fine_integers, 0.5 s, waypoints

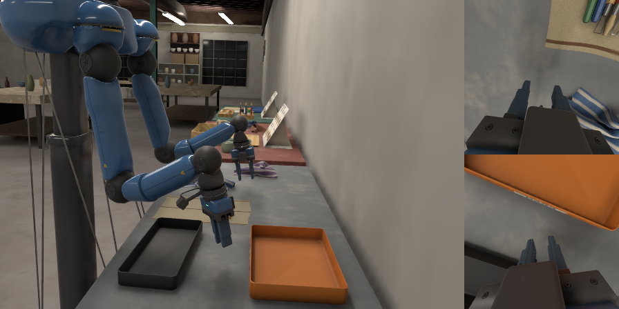R 456 -367 881, 21 2 -98, 53 -84 10, 25. L 504 259 882, 17 0 -99, -99 0 -17, 42. Base. Camera 517 -1359 1342, -4 97 -22, 100 5 4
45602,-36727,88094,29570,8603,3279,2480,50416,25910,88185,-21319,21308,-1831,4181,0,0,0

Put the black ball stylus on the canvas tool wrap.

47254,-48233,87987,30709,4496,2794,2780,50422,25903,88182,-21319,21306,-1821,4181,-4,13,1
